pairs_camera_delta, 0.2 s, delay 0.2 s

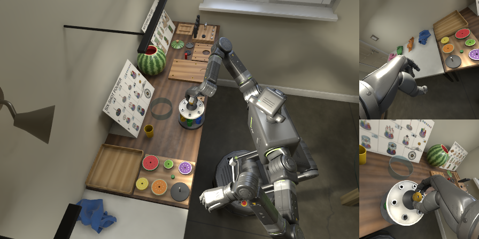R 73 -107 1422, 3 56 83, -66 -61 44, 24, tips 15 27 124, 24 65 125, 6 66 125, -10 42 56, -22 42 51. L 130 333 970, 3 55 83, 99 -12 5, 33, tips 15 -13 125, 15 -80 126, 6 -43 74, -10 -41 66, -22 -39 59. Base. Camera 1314, -3 -55 -83

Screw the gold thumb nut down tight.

R: position x=+0 y=+0 z=+0 rotation rx=+1.8 ry=+23.5 rz=+35.2 grip=-15 thumb thumb_x=+1 thumb_y=+7 thumb_z=-2 index index_x=+0 index_y=-4 index_z=-1 middle middle_x=+0 middle_y=-3 middle_z=-1 ring ring_x=+0 ring_y=+0 ring_z=+2 little little_x=+1 little_y=-1 little_z=+2 | L: position x=+0 y=+0 z=+0 rotation rx=+0.1 ry=+0.0 rz=+0.0 grip=+1 thumb thumb_x=+0 thumb_y=+0 thumb_z=+0 index index_x=+0 index_y=+1 index_z=+0 middle middle_x=+0 middle_y=+0 middle_z=+0 ring ring_x=+0 ring_y=+0 ring_z=-1 little little_x=+0 little_y=+0 little_z=+0 | base forward=+0 left=+0 turn_left=+0.0
